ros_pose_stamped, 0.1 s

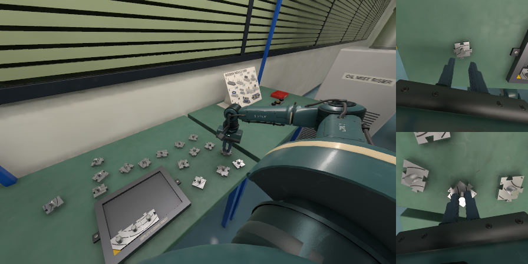R 376 -480 30, 0 0 -100, 90 44 0, 14. L 395 253 110, 0 -1 -100, -17 -99 1, 28. Base. Camera 96 -56 496, 62 -52 -59, -64 -77 0
right_pose: {position: {x: 0.3758, y: -0.4800, z: 0.0304}, orientation: {x: 0.530, y: 0.848, z: 0.001, w: 0.001}}
right_gripper: {position: 0.0136}
left_pose: {position: {x: 0.3946, y: 0.2529, z: 0.1098}, orientation: {x: 0.997, y: -0.083, z: -0.001, w: 0.003}}
left_gripper: {position: 0.0283}
base: {forward: 0.0000, left: 0.0000, turn_left: 0.000}

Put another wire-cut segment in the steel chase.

right_pose: {position: {x: 0.3759, y: -0.4800, z: 0.0314}, orientation: {x: 0.530, y: 0.848, z: 0.001, w: 0.001}}
right_gripper: {position: 0.0004}
left_pose: {position: {x: 0.3948, y: 0.2529, z: 0.1097}, orientation: {x: 0.997, y: -0.083, z: -0.001, w: 0.003}}
left_gripper: {position: 0.0287}
base: {forward: -0.0002, left: 0.0002, turn_left: 0.000}
